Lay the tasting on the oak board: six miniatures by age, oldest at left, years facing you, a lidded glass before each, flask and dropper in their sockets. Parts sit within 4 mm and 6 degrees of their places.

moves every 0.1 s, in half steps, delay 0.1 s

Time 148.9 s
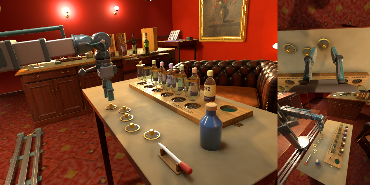C518 R465564437500600500456500590044e442509427

R500540500500500503487
R500532500
R500524500
R500514500
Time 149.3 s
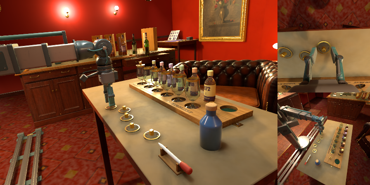C518 R465571437499600500456500590036e442514427

hold
hold
R500500500500500500469
hold
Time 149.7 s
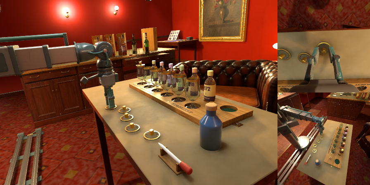C518 R465572437499600500456500590029e442515427

hold
hold
hold
hold
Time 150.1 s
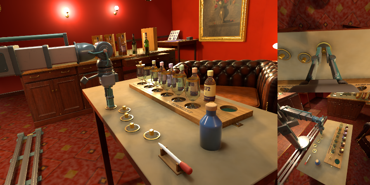C518 R465572437499600500456500590013e442515427

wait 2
R500488500
R503474503
R509446511
R519424524
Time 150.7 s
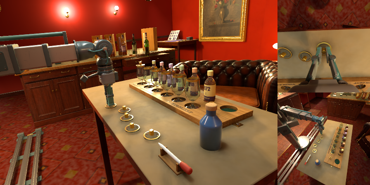C518 R465568437499600500456500590013e443511428

R534406540
R547400556
R558402568
R566406577501502498500
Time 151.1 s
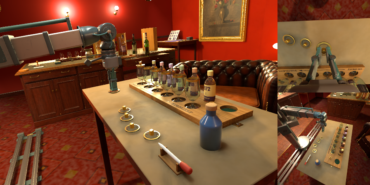C518 R472551446499600500456500590013e450497436

R570412581
R575418585
R575424588
R577430592
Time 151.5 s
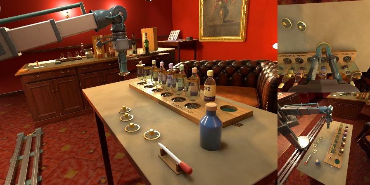C518 R485536461500600500457500590013e463484449

R578436593
R581446596
R584466598
R584490598
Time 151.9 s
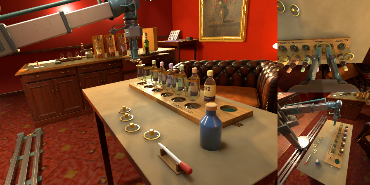C518 R499526477500600500457500590013e478475465

R572522585
R556542566500500497500
R534546540
R517538520
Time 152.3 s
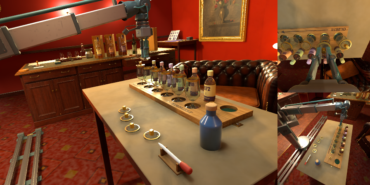C518 R510531490500600500457500590013e489479477

R505522507500500500500
hold
hold
hold
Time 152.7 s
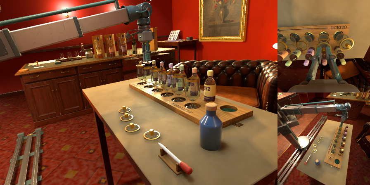C518 R511534491500600500457500590013e490481478

R500512500
R500524500
R500528500
R500524500
R500518500
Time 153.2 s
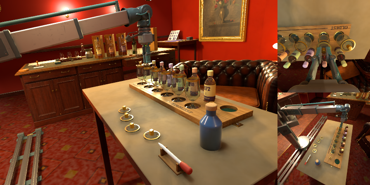C518 R511538491500600500457500590013e490485478

R500514500
R500512500
R500510500
hold
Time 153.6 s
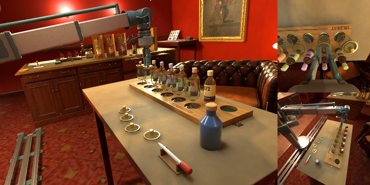C518 R511540491500600500457500590013e489487478

hold
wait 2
R500502500500500500519
hold
hold
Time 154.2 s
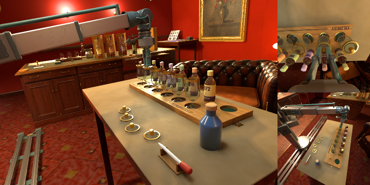C518 R511541491500600500457500590017e490488478

hold
hold
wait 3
R498484499
R495468493500500500512
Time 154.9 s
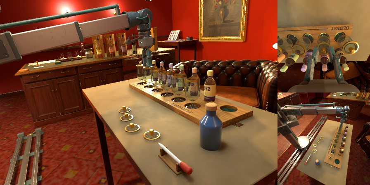C518 R511541491500600500457500590032e489487478

R484448476
R472442453
R457452427
R447472408
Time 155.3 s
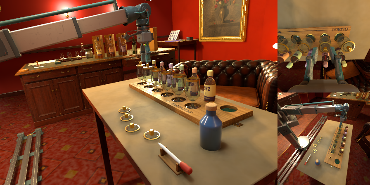C518 R508533486500600500457500590044e485479471

R442498395
R445522392
R449542393
R454554397
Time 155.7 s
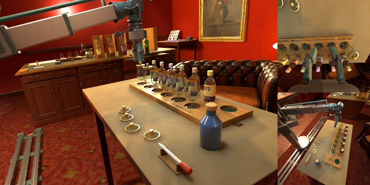C518 R498533468500600500457500590044e475481454

R458562398
R461566401
R462572402500498500500
R463574405
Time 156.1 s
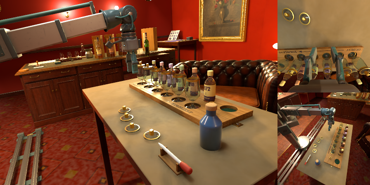C518 R491544450500600500457500590044e467492438

R463576405
R464574406
R468566417
R475554431
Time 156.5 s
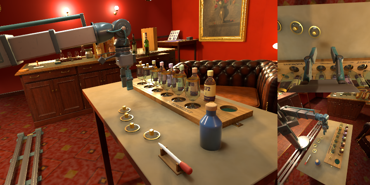C518 R484557433500600500456500590044e460503423

R482538453
R488526468
hold
R498506493
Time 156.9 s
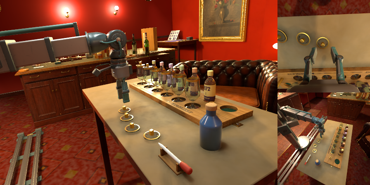C518 R481564425500600500456500590044e457508417

hold
hold
hold
R500510500
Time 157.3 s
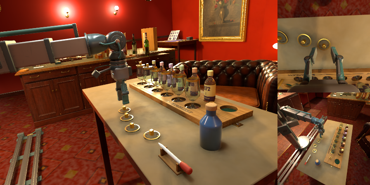C518 R481564425500600500456500590044e457508417

R500524500
R500534500
R500538500499500502487
R500530500
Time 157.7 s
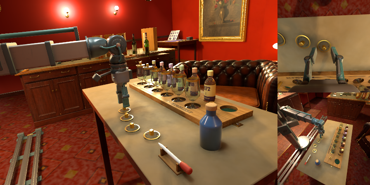C518 R481569425500600500456500590044e457512417

R502522501
R500512500
R500506500
hold
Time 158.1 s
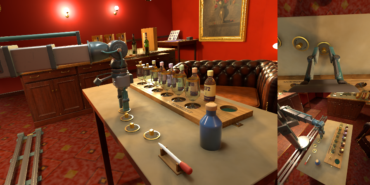C518 R481572425500600500456500590031e457515418

R500500500500500500469
hold
hold
hold
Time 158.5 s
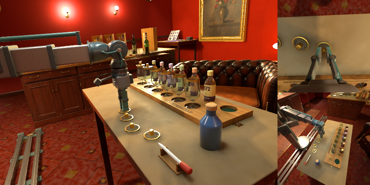C518 R481572425500600500456500590013e457515418

hold
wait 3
R502490501
R502476504
R506454508
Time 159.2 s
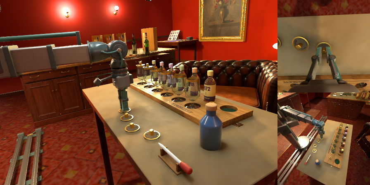C518 R481571425500600500456500590012e457513418

R513432516
R525412529
R536400544
R547400556
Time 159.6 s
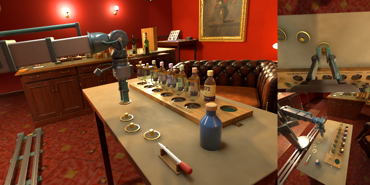C518 R484559428500600500456500590012e461502422

R555404565
R559412569
R563416574
R566420577501502498500
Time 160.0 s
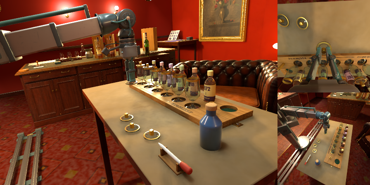C518 R493542439500600499456500590013e472487433

R569424580
R570434584
R574446586
R577468592
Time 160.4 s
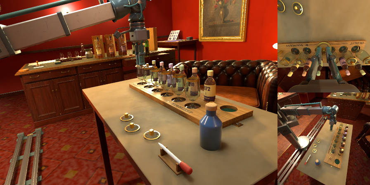C518 R505529453500600500457500590013e484476446

R575492591
R564520576
R549540557
R528542535
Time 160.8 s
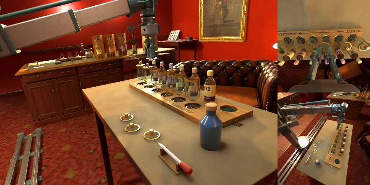C518 R518528468500600500457500590013e496477459

R513536516
hold
R500508500
hold
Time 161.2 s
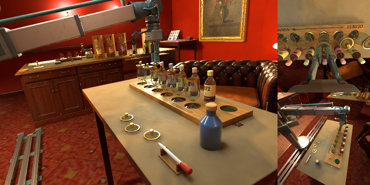C518 R520534471500600500457500590013e498481461

hold
hold
R500512500
R502522501
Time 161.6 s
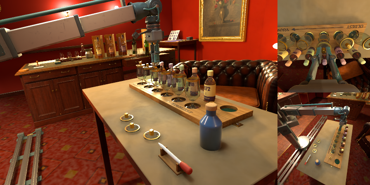C518 R520534471500600500457500590013e498482461

R502528501
R500524500
R500518500
R500514500
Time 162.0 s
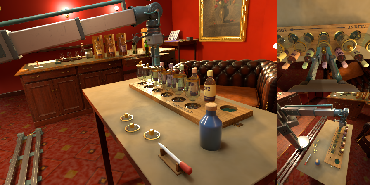C518 R520539471500600500457500590013e498486461

R500512500
R500510500
hold
hold
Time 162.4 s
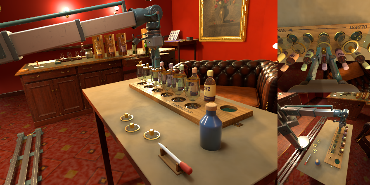C518 R520541472500600500457500590013e498487461

hold
R500500500500500500519
hold
hold
hold
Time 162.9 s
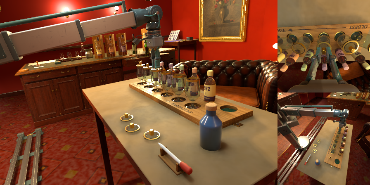C518 R520541472500600500457500590023e498487461

hold
hold
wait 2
R497486497
R494468492500500500512
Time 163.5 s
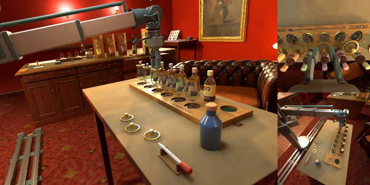C518 R520540471500600500457500590032e498487461

R481450473
R465444452
R449456427
R438476410
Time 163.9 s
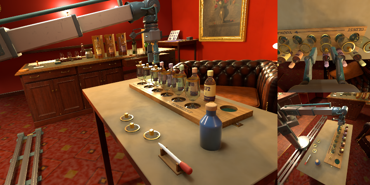C518 R515532464500600500457500590044e493479454

R435504400
R438526397
R442546398
R445556401
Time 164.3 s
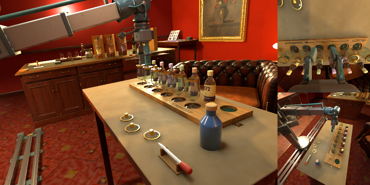C518 R504535447500600500457500590044e481482438

R450562402
R451566403
R453570404
R454572406
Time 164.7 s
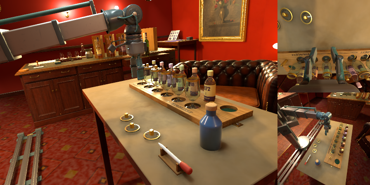C518 R496546429500600500457500590044e472493422

R454572409500498500500
R454572409
R459564418
R466552432
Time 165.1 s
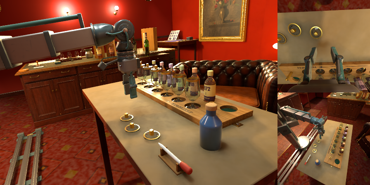C518 R488559414500600501456500590044e463503408

R478536452
R485524469
R493512484
hold
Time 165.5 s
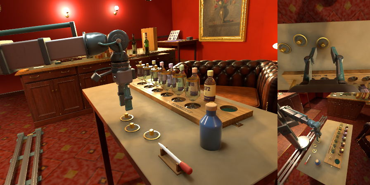C518 R485564407500600500456500590044e460508402

hold
hold
R497512500
R498524499
R498536499499500502500
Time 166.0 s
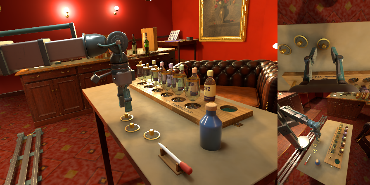C518 R484566407500600500456500590044e459510402

R498538499499500502487
R498530499
R500522500
R500512500
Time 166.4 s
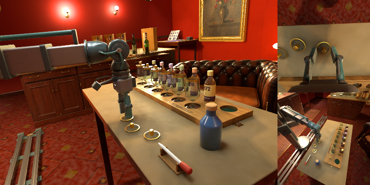C518 R484571406500600500456500590036e460514402

hold
hold
R500500500500500500469
hold
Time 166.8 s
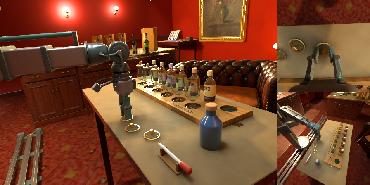C518 R484572406500600500456500590025e460515402

hold
hold
hold
hold
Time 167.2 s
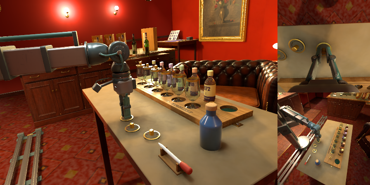C518 R484572406500600500456500590013e460515402

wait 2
R500488500
R502476501
R508450509
R517430517
R531410532
